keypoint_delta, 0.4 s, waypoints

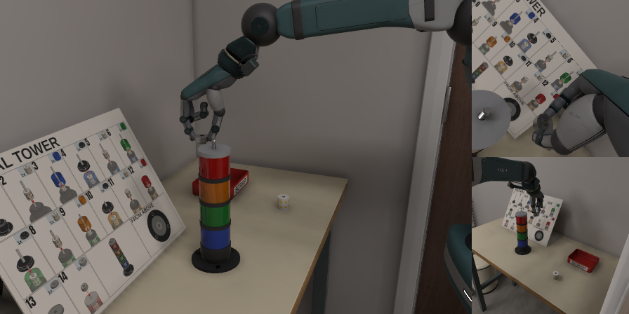R -66 269 878, 0 100 0, -98 1 19, 11, tips 15 29 124, 15 65 126, 6 45 63. Camera 506, 0 34 94, 100 0 0

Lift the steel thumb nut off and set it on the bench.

R468619591488501502510500503t501512497i501488496m500500500
